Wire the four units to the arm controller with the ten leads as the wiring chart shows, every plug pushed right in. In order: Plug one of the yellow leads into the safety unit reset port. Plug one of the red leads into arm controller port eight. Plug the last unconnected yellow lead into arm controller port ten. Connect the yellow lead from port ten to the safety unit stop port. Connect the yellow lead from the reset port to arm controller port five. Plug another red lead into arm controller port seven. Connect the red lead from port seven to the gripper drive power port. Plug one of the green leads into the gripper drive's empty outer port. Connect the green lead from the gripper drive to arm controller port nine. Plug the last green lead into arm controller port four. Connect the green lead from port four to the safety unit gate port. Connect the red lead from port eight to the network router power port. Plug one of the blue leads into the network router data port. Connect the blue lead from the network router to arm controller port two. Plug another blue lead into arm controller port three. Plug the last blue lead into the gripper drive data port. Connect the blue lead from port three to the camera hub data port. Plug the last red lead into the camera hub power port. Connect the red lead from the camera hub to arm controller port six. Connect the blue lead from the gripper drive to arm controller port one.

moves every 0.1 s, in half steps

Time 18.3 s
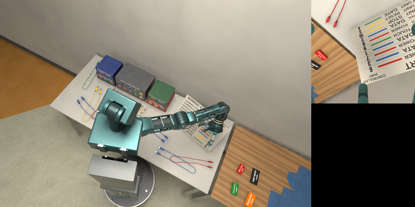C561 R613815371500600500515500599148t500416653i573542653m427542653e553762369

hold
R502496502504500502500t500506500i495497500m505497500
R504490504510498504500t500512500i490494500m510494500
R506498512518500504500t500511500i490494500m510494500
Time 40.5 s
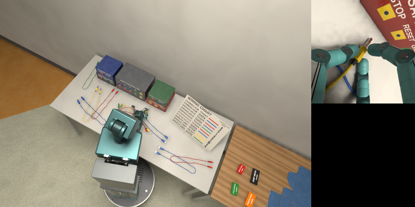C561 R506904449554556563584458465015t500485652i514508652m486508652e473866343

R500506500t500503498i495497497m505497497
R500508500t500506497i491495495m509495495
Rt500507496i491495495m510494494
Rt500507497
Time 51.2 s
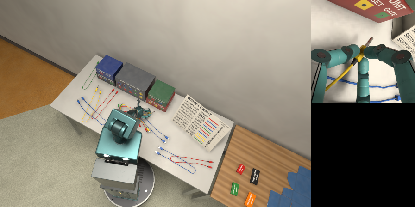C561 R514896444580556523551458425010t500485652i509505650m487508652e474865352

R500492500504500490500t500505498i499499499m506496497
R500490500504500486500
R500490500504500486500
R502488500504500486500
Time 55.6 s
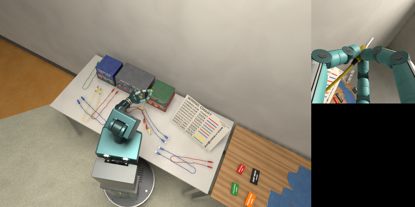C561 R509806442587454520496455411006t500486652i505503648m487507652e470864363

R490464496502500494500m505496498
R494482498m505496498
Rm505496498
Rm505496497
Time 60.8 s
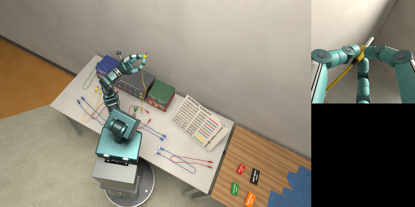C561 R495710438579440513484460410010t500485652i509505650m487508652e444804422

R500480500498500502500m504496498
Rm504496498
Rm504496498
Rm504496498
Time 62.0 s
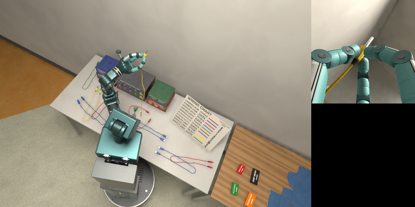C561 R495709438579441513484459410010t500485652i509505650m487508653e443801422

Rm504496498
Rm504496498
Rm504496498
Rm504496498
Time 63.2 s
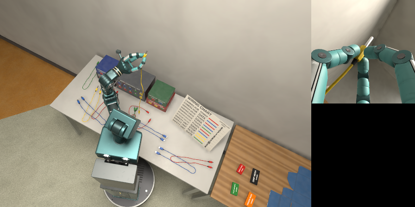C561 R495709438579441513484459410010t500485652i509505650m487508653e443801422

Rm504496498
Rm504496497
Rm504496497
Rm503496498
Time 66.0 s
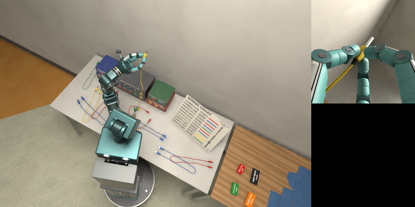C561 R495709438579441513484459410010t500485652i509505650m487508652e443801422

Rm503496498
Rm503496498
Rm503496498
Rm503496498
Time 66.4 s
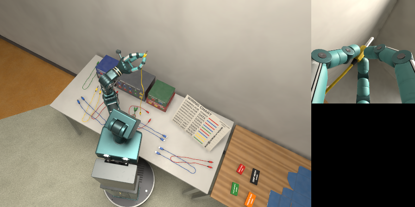C561 R495709438579441513484459410010t500485652i509505650m487508652e443801422

Rm503496498
Rm503496498
Rm503496498
Rm503496498
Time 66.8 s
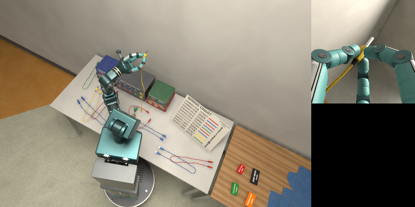C561 R495709438579441513484459410010t500485652i509505650m487508652e443801422

Rm503496498
Rm503496498
Rm503496498
Rm503496498
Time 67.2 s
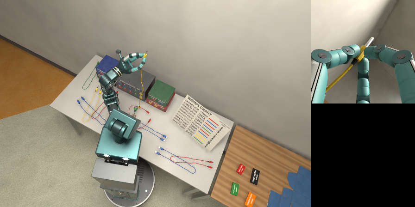C561 R495709438579441513484459410010t500485652i509505650m487508652e443801422

Rm503496498
Rt500504498m503496498
Rm503496498
Rm503496498
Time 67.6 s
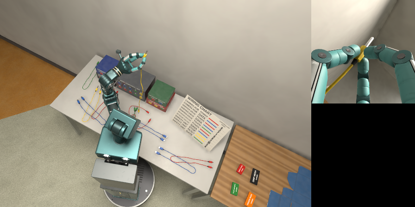C561 R495709438579441513484459410010t500486652i509505650m487508652e443801422

Rm503496498
Rm504496498
Rm504496498
Rm504496498
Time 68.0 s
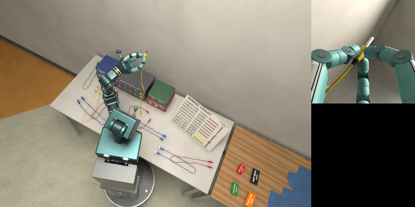C561 R495709438579441513484459410010t500486652i509505650m487508652e443801422

Rm504496498
Rm504496498
Rm504496498
hold
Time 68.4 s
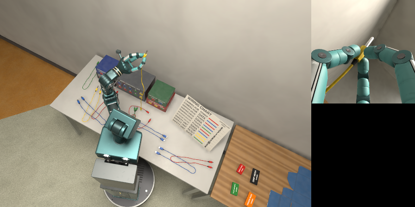C561 R495709438579441513484459410010t500486652i509505650m487508652e443801422

hold
hold
hold
hold
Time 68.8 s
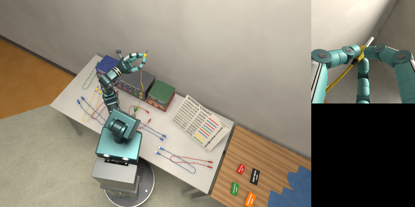C561 R495709438579441513484459410010t500486652i509505650m487508652e443801422

hold
hold
hold
hold
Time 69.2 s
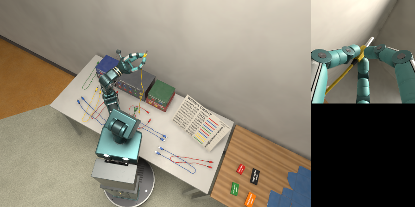C561 R495709438579441513484459410010t500486652i509505650m487508652e443801422

hold
hold
hold
hold
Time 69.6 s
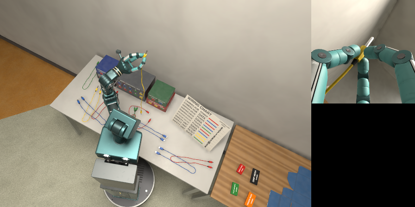C561 R495709438579441513484459410010t500486652i509505650m487508652e443801422

hold
hold
hold
hold
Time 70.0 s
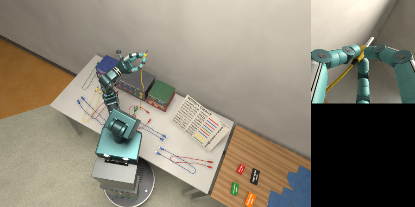C561 R495709438579441513484459410010t500486652i509505650m487508652e443801422

hold
hold
hold
hold
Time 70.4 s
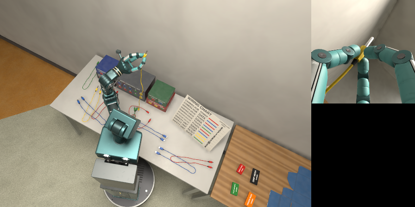C561 R495709438579441513484459410010t500486652i509505650m487508652e443801422

hold
hold
hold
hold
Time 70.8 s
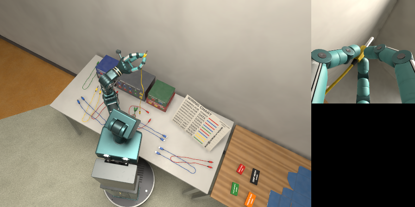C561 R495709438579441513484459410010t500486652i509505650m487508652e443801422

hold
hold
hold
hold
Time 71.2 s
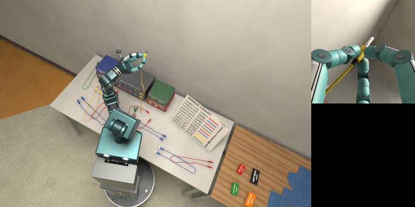C561 R495709438579441513484459410010t500486652i509505650m487508652e443801422

hold
hold
R516498496498500498500
R532498491496502496500t500502499
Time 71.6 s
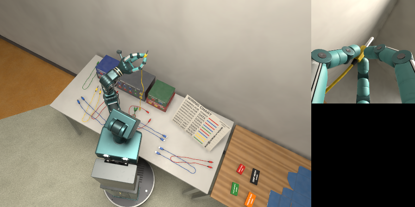C561 R497709437579440514484458411010t500486652i509505650m487508652e444801423

R546498485496504496500i501500501m504498498
R554500483496504496500
R556502481496504498500
R554504481496504498500
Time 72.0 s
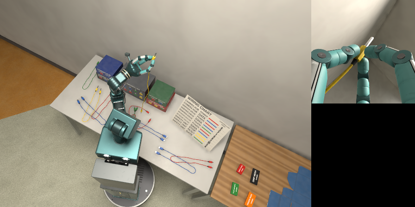C561 R508709434578439513480456413011t500485652i510506651m487508652e454800426

R552504483
R556506481498502500500
R565508477498504500500
R577508472
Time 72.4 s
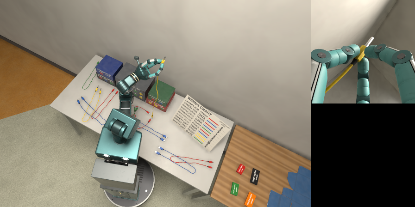C561 R521710429578438512477454414011t500485652i510506651m487508652e469800429

R591506466500504498500
R599504462498504496500
R603502460494506496500
R603498458492508496500
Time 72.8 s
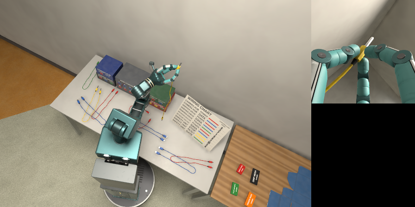C561 R543711421576436511473453416011t500485652i510506651m487508652e498800425

R601494456490508494500
R599492456488508494500
R599494454486508496500
R597494452484508496500
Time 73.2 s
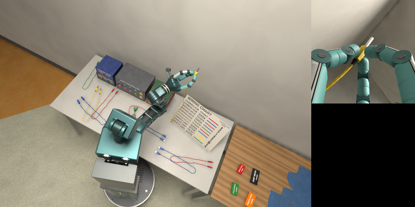C561 R564710411575435512466446423011t500485652i510506651m487508652e527800410

R595496450482508498500
R593498446484508498500
R591500442484508500500
R589504438484508502500
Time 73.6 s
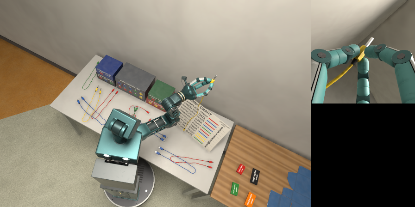C561 R585709399576436515461438432011t500485652i510506651m487508652e545800388

R585506436486508502500
R581510436488508502500
R567512443490508502500
R551514451494508502500
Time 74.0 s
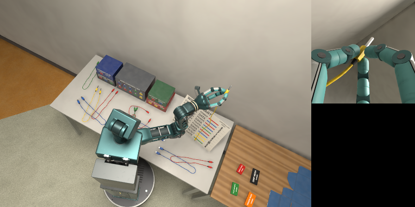C561 R601712386578439516458432440011t500485652i510506651m487508652e554800370

R543514459496506502500
R539516463494506504500
R535518465494508504500
R535522465496508502500
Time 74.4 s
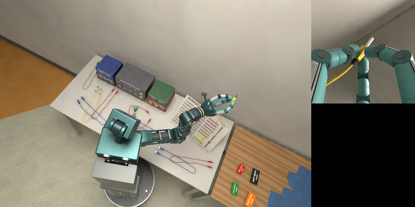C561 R610716378580441514457429445011t500485652i510506651m487508652e555802361

R535528467496510502500
R533534473494510504500
R526540481494512506500
R522548490494512506500
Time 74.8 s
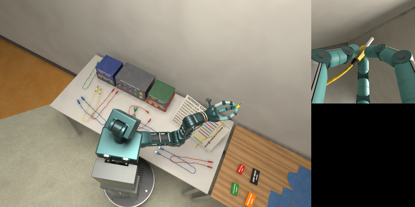C561 R617724372583444509455425451011t500485652i510506651m487508652e554807357

R514550500494512506500
R506554508496512508500
R496562520496514508500
R487570528496514510500
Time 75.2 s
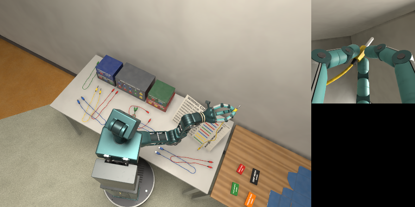C561 R618737375586449504455421459011t500485652i510506651m487508652e550816362

R475580539496512512500
R465584545498512514500
R455586547500510516500
R449582547502508516500
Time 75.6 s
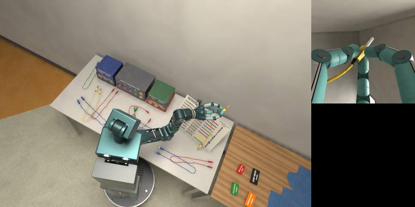C561 R610756384591459497461416463011t500485652i510506651m487508652e540828373

R443580545504506516500
R441578543504504516500t500504498i498499499m504497498
R441578543506502516500t500505498m505497498
R441576543506498516500i497498499m506496498
